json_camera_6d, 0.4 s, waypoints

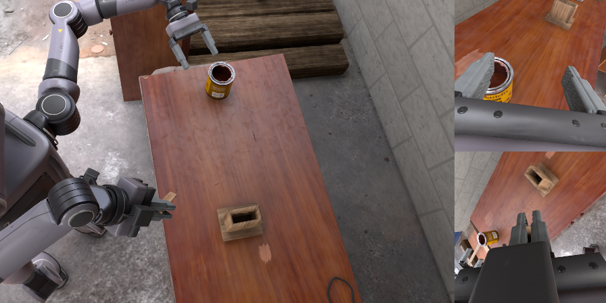R -124 116 745, 53 18 83, -40 92 6, 8. L -83 -282 1131, 46 87 16, -80 49 -34, 94. Camera 2050, 17 -37 -91
{"right": {"position": [-0.124, 0.116, 0.745], "rotation": [0.746, 0.360, -0.560, -0.397, 0.916, 0.060], "gripper": 0.008}, "left": {"position": [-0.083, -0.282, 1.131], "rotation": [0.373, -0.029, -0.927, -0.805, 0.487, -0.339], "gripper": 0.094}}

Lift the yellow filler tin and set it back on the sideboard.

{"right": {"position": [-0.124, 0.116, 0.745], "rotation": [0.746, 0.360, -0.561, -0.397, 0.916, 0.061], "gripper": 0.000}, "left": {"position": [-0.070, -0.288, 1.214], "rotation": [0.395, -0.087, -0.915, -0.728, 0.578, -0.369], "gripper": 0.094}}
